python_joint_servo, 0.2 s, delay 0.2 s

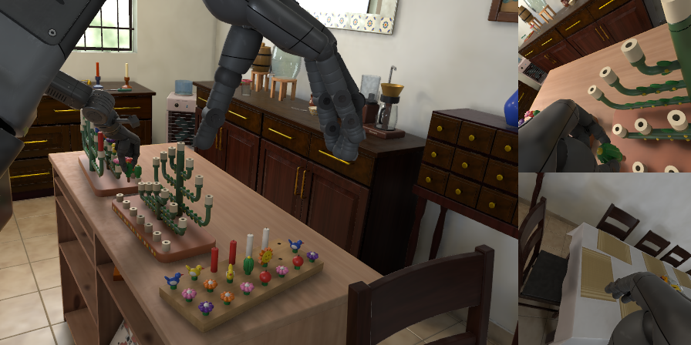R joints 116 54 -63 90 -96 109 -146, 438 -319 535, 0 0 -100, 100 0 0, 96, tips 15 -12 123, 21 106 124, 4 106 125, -13 107 122, -28 104 102. L joints 49 121 -78 115 58 -44 78, 225 643 165, -1 -1 -100, -54 -84 1, 10, tips 15 -29 124, 16 -63 125, 7 -45 63, -10 -42 56, -22 -42 51. Torso joints 374. Base. Camera 352 -688 637, 19 92 -34, 98 -17 8
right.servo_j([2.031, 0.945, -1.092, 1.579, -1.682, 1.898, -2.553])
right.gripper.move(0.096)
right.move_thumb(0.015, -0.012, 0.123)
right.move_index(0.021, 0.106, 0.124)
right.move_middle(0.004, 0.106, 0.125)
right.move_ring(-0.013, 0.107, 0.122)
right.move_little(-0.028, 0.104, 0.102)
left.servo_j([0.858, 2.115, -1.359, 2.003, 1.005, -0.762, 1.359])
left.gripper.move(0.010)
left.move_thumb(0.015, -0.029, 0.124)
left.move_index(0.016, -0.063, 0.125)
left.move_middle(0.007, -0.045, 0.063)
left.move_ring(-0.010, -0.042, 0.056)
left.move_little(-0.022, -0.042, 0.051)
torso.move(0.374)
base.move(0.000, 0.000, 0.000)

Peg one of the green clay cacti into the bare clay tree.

left.servo_j([0.869, 2.073, -1.541, 1.853, 0.915, -0.621, 1.441])
left.gripper.move(0.000)
left.move_thumb(0.016, -0.040, 0.121)
left.move_index(0.017, -0.054, 0.122)
left.move_ring(-0.010, -0.043, 0.056)
